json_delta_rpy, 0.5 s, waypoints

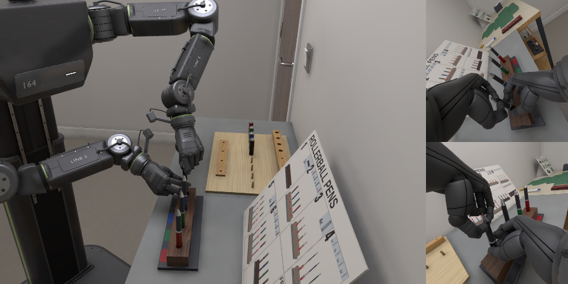R 468 122 72, 49 69 -53, 81 -58 0, 8, tips 13 29 105, 21 48 105, 4 50 105, -9 36 47, -18 35 43. L 471 124 115, 0 6 -100, -81 59 4, 1, tips 18 -29 90, 15 -48 92, 5 -38 53, -8 -36 47, -18 -35 43. Base. Camera 977 -480 616, -51 73 -46, 81 58 2

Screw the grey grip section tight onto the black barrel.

{"right": {"position": {"x": -0.5, "y": -0.5, "z": 0.2}, "rotation": {"roll": 0.1, "pitch": 0.0, "yaw": 0.0}, "grip": 0.00, "thumb": {"thumb_x": 1.0, "thumb_y": 18.0, "thumb_z": -6.0}, "index": {"index_x": -2.8, "index_y": -10.0, "index_z": -3.8}, "middle": {"middle_x": 0.0, "middle_y": -8.0, "middle_z": -3.0}, "ring": {"ring_x": -0.3, "ring_y": -0.5, "ring_z": -0.5}, "little": {"little_x": 0.3, "little_y": 0.0, "little_z": 0.0}}, "left": {"position": {"x": -0.8, "y": -0.9, "z": 2.3}, "rotation": {"roll": -0.1, "pitch": 0.1, "yaw": 1.4}, "grip": 0.03, "thumb": {"thumb_x": 0.0, "thumb_y": 1.0, "thumb_z": 0.0}, "index": {"index_x": 0.0, "index_y": -1.0, "index_z": 0.0}, "middle": {"middle_x": 0.0, "middle_y": 0.0, "middle_z": -0.1}, "ring": {"ring_x": -0.1, "ring_y": -0.2, "ring_z": -0.3}, "little": {"little_x": 0.3, "little_y": 0.0, "little_z": 0.0}}, "base": {"forward": 0.1, "left": 0.0, "turn_left": 0.0}}
